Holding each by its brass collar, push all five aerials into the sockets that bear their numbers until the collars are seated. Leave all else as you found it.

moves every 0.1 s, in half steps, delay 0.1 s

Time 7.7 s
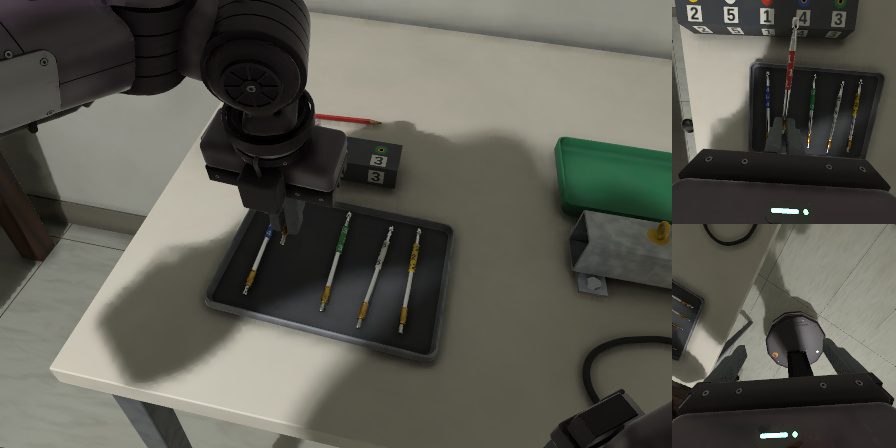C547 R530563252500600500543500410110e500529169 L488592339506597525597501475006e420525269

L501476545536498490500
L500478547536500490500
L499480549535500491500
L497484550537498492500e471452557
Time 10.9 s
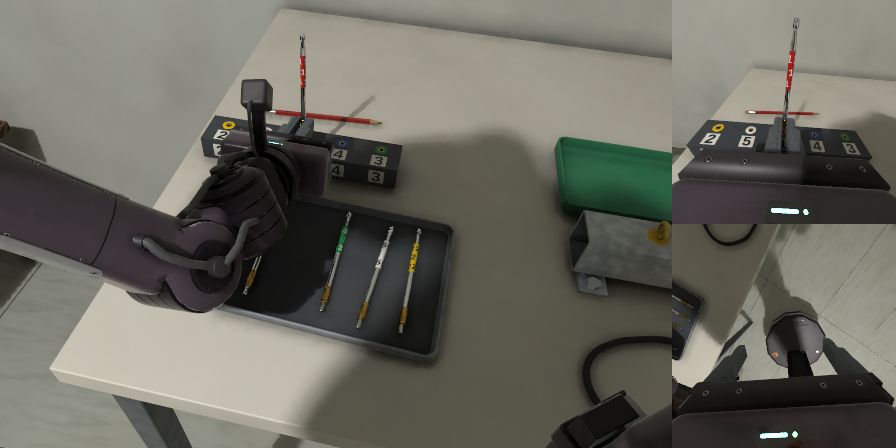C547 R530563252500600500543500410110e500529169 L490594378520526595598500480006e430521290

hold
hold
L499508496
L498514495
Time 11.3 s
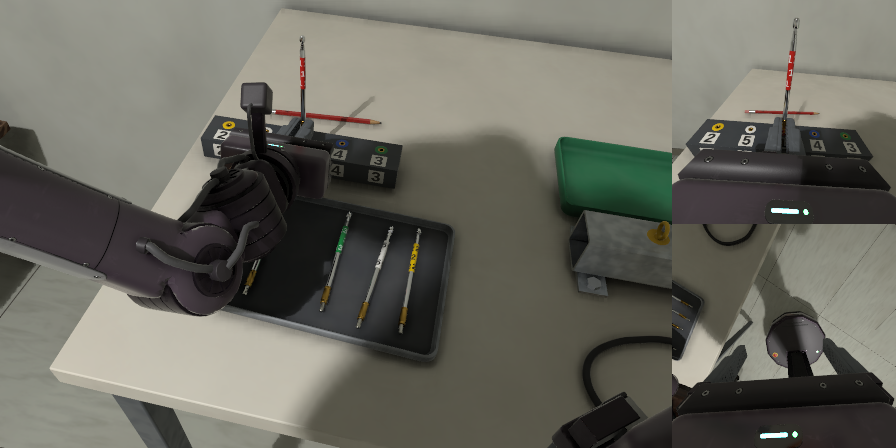C547 R530563252500600500543500410110e500529169 L489594378520525595598500480006e431521289

L498518495
L498520493
L498520495
L499514496
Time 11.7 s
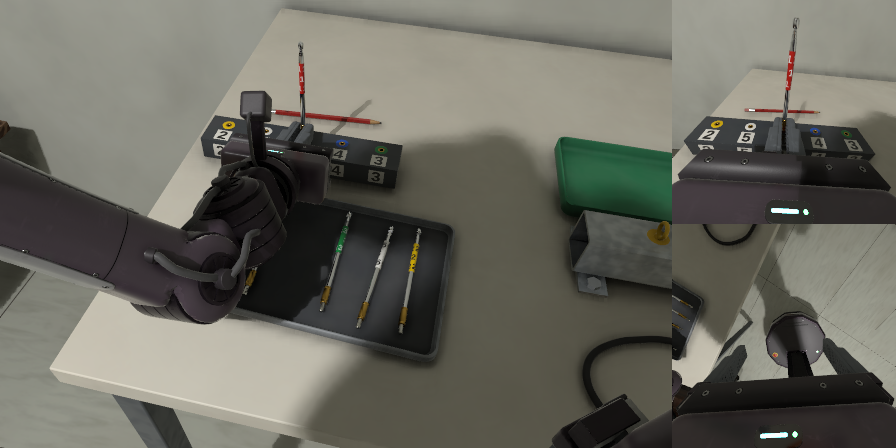C547 R530563251500600500543500410110e500529169 L489596378520524595598500480006e434522288

L499508496
L499500496
hold
hold
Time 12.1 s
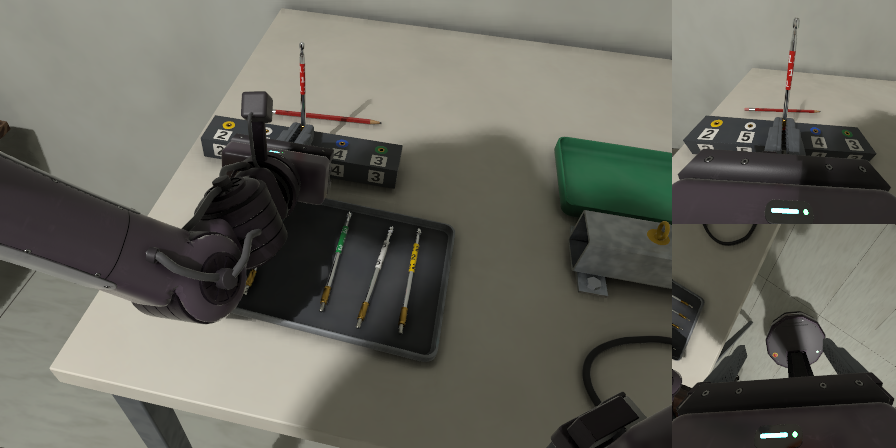C547 R530563252500600500543500410110e500529169 L489596378519525595598500480006e432522289

hold
hold
L499500496500500500513
hold
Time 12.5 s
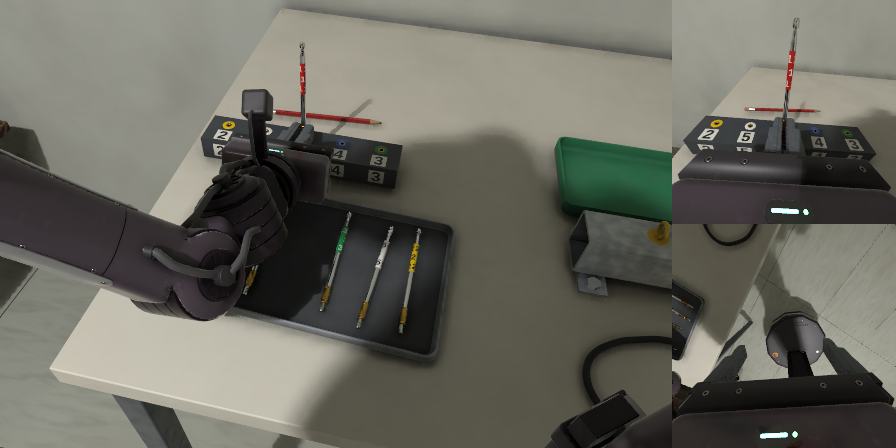C547 R530563252500600500543500410110e500529169 L489596378519526595598500480006e433522289

L499498497
hold
hold
hold
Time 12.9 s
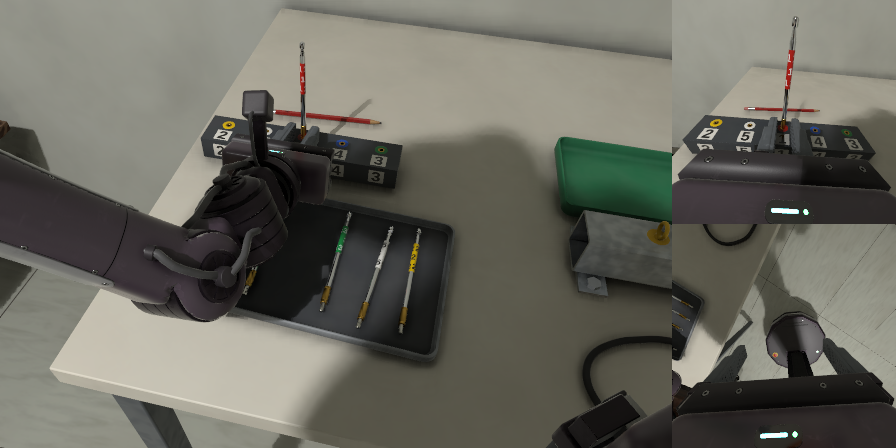C547 R530563252500600500543500410110e500529169 L490596378520526595598500480019e432522289

hold
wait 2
L497496490496500501500
L495492483491500501500
L494488476484500503500
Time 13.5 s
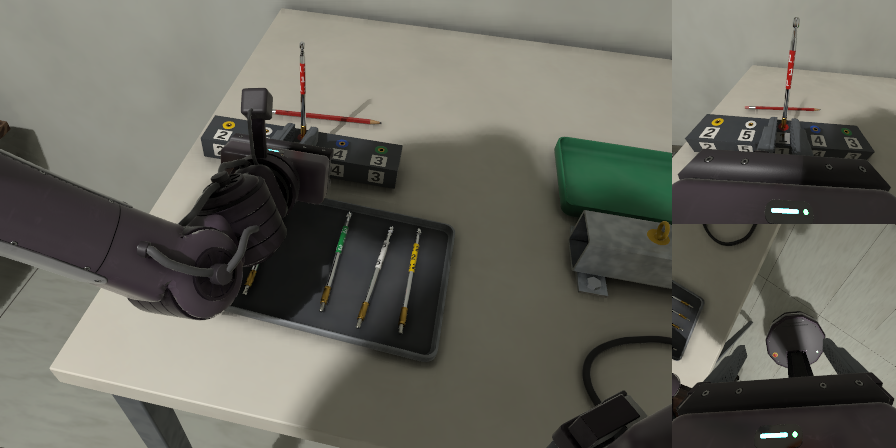C547 R530563252500600500543500410110e500529169 L489595377519529594598500480019e429520289

L493486468475500504500
L492484463468500506500
L493484459465500509500
L493484459463500508500
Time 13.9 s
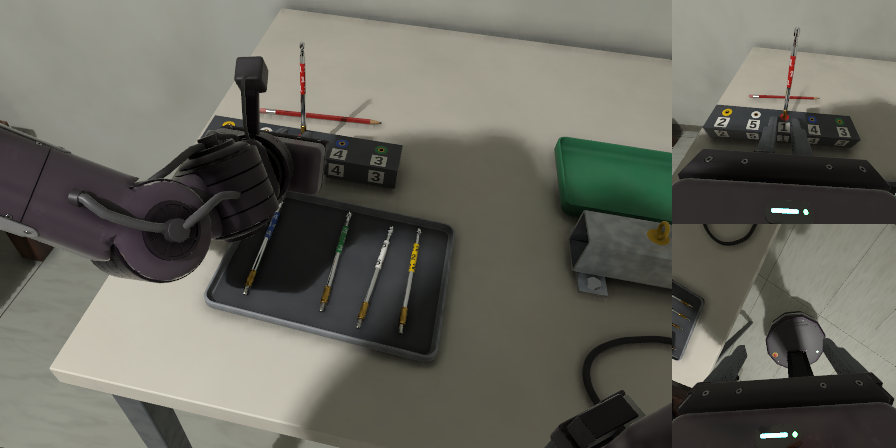C547 R530563252500600500543500410110e500529169 L487592369517550585598500480019e415512294

L493486461464500506500
L494486464464500506500e460478492
L494486464463500508500e470494478
L491486461463500508500
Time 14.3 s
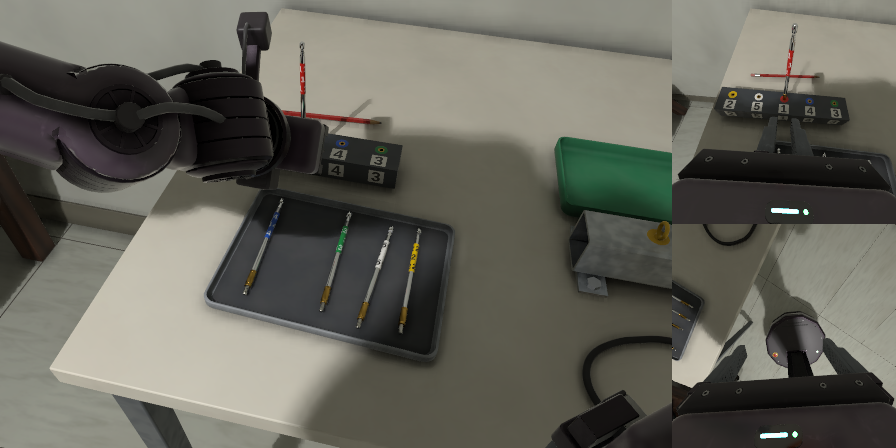C547 R530563252500600500543500410110e500529169 L486590363515570570598500480019e407507294

L491488461463500508500
L489494460463498508500
L488500457463498508500
L489508454462500505500
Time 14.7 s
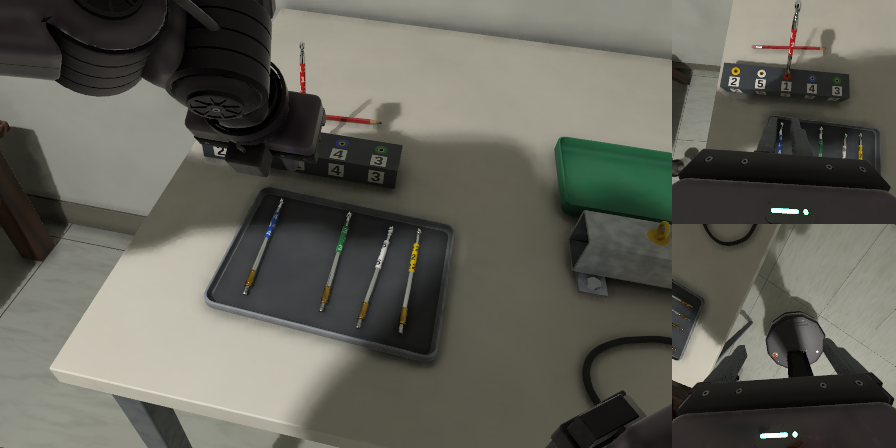C547 R530563252500600500543500410110e500530169 L484588353509589546598501480019e406514282

L491514450462500505500
L490518445461498507500
L490518445461498507500e596550464
L492518446461500507500e608542473
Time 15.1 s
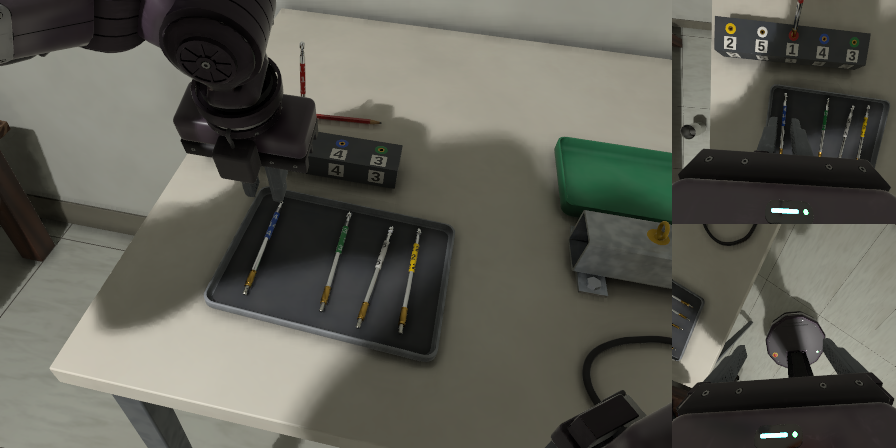C547 R530563252500600500543500410110e500529169 L481591343504598520598500481019e421525273

L493518449461500507500e625534477
L494520451461498507500e644524480
L499520451461500507500e646510485
L501520456466502507500e615498495
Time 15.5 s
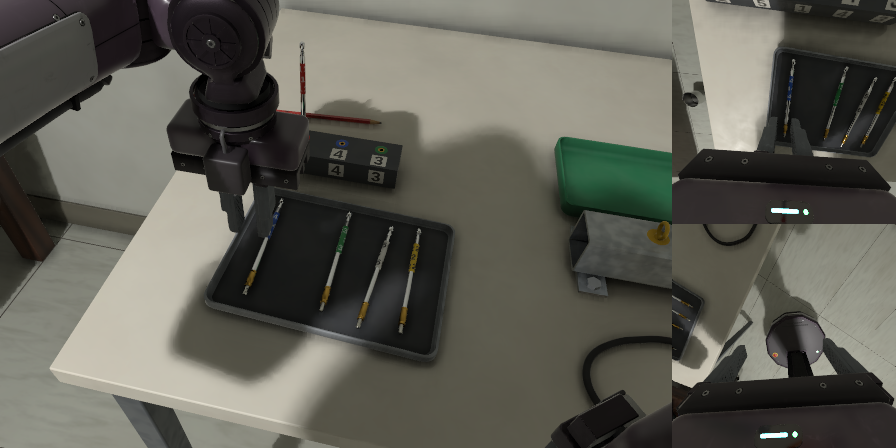C547 R530563252500600500543500410110e500529169 L478595333498600492598500481019e449530268

L503516463470500506500e573492503
L501510473477500504500e540494508
L502504484487500502500e517496506
L501502492
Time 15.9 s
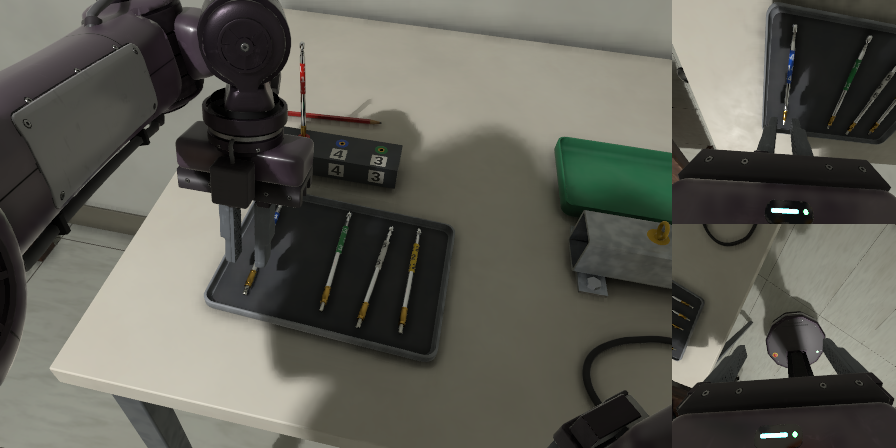C547 R530563252500600500543500410110e500529169 L478598328495597475598500481019e460529268

hold
L501498496500500500500
hold
L501500498
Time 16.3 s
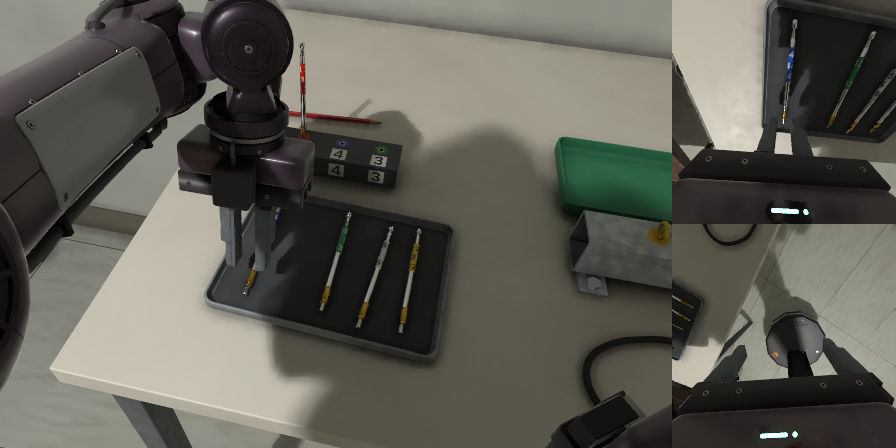C547 R530563252500600500543500410110e500529169 L479598328495597475598500481019e460529268

L501514498
L499526497500502500500e462504512
L497524497e466504507
L499516497e477502504
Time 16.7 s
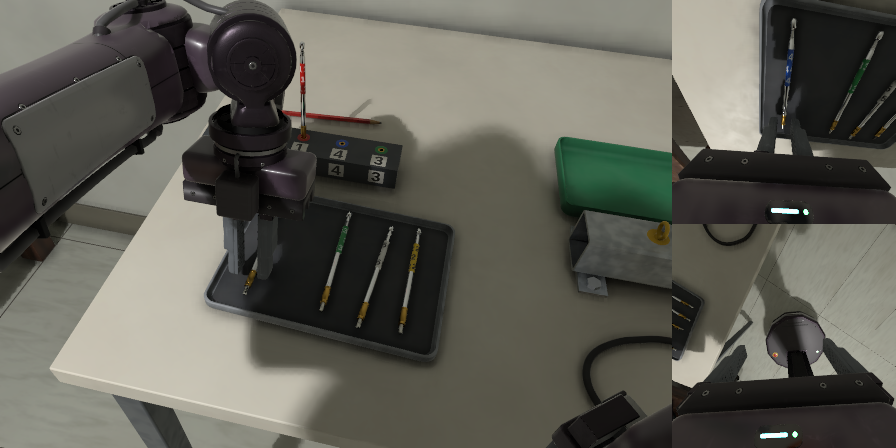C547 R530563252500600500543500410110e500529169 L479603328495597474598500480019e454529269

L501508498
hold
hold
L499498497500500500481
hold
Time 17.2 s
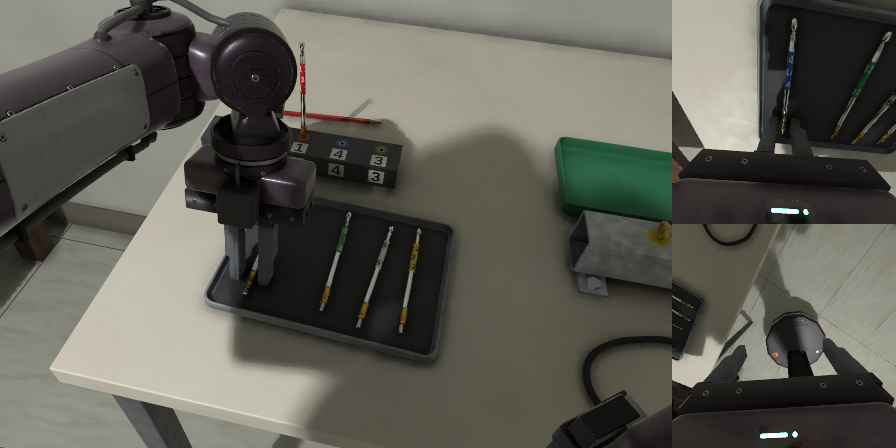C547 R530563252500600500543500410110e500529169 L479604328495597474598500480019e453529270

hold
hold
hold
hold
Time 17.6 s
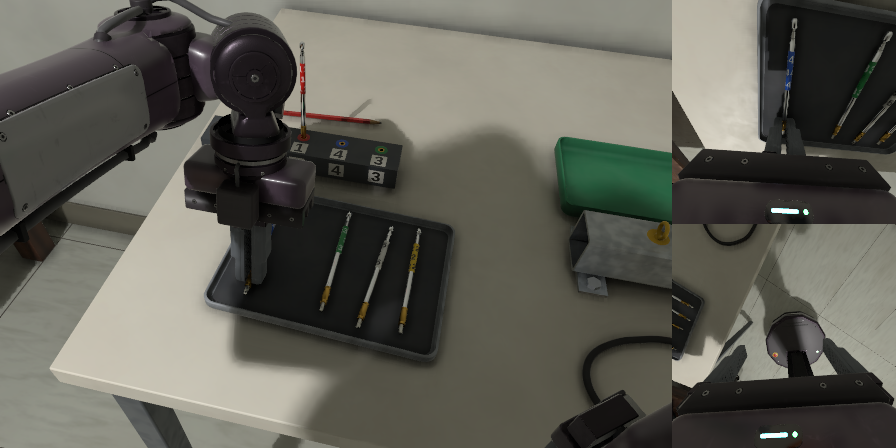C547 R530563252500600500543500410110e500529169 L479604328495597474598500480006e453529270

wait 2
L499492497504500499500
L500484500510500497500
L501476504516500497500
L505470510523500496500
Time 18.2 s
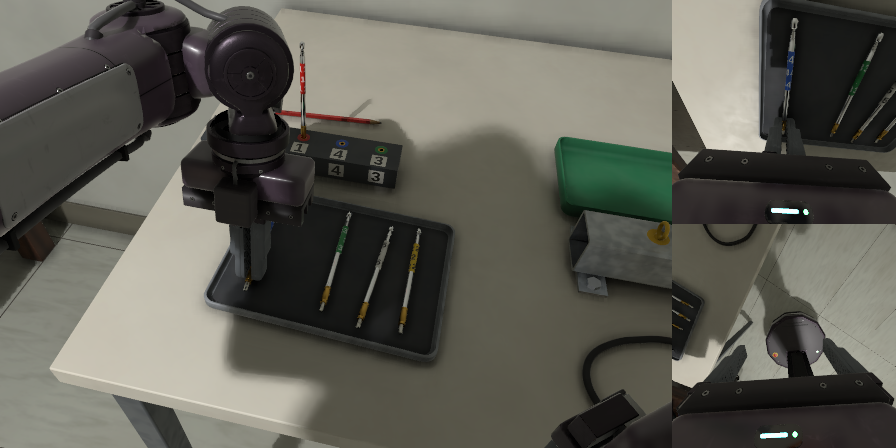C547 R530563252500600500543500410110e500529169 L479602329496598481598500480006e451530266

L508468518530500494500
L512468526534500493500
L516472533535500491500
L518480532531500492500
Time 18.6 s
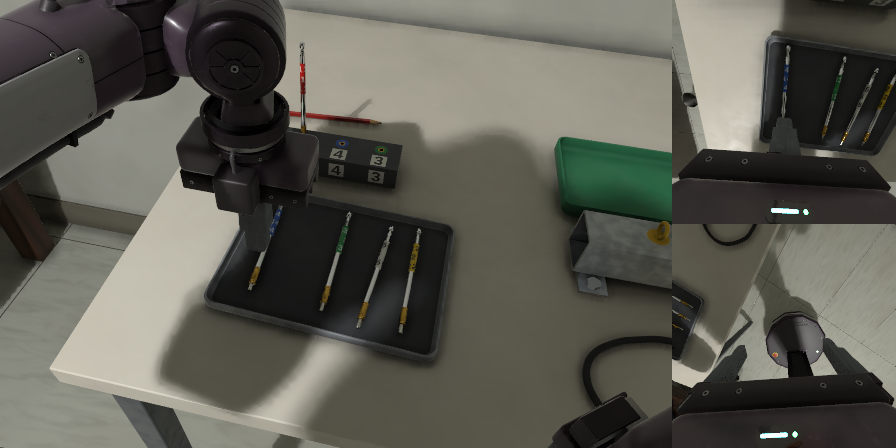C547 R530563252500600500543500410110e500529169 L482595334501600506598501480000e435530264

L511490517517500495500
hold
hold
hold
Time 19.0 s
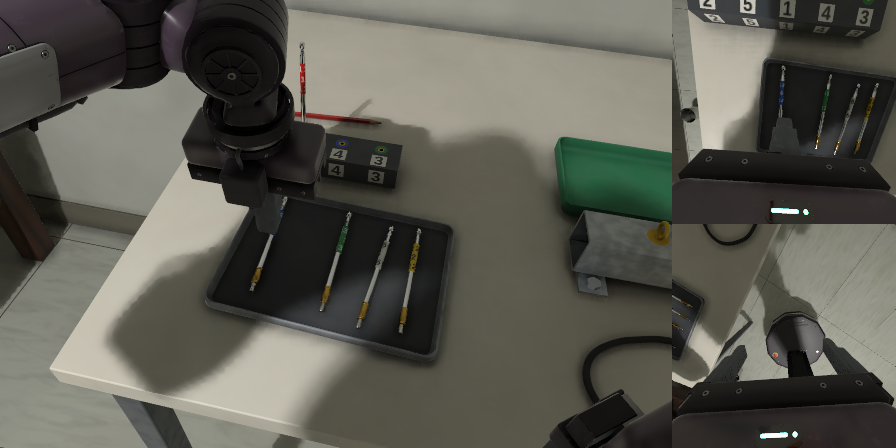C547 R530563252500600500543500410110e500529169 L483594337502599513598500480000e429528266

hold
hold
L498500495496500501510
L496502492491500501511
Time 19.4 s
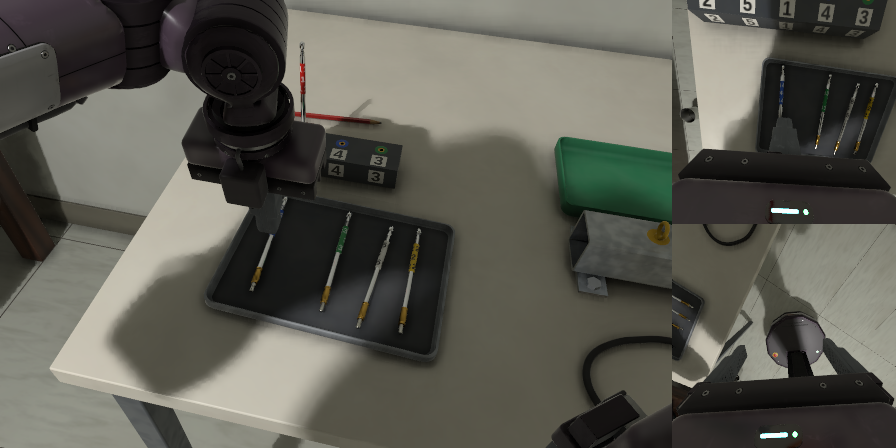C547 R530563252500600500543500410110e500529169 L483594337502599512598500480000e430529265

L494504487484500503500
L492506482477500504514
L491510478474498508500
L491510478472498507503e585500501
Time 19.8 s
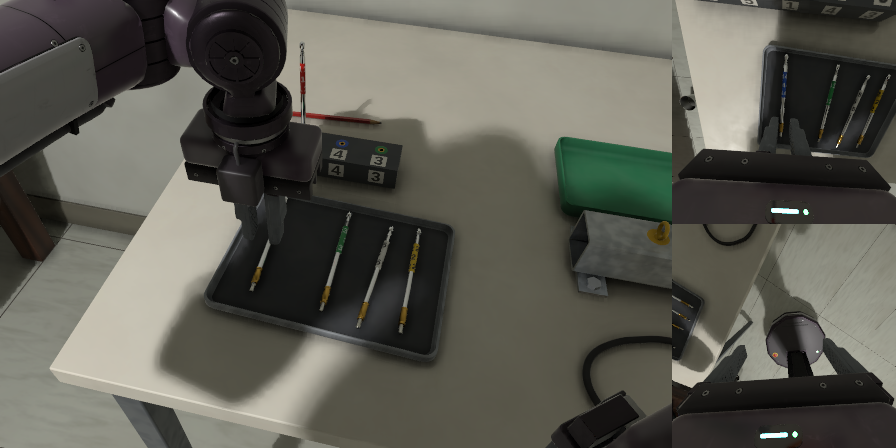C547 R530563252500600500543500410110e500529169 L481596333499600496598500481016e445530265

L491508478473500505500
L492508476475500506500
L492504482481500506500
L495500490488500504500e517496506
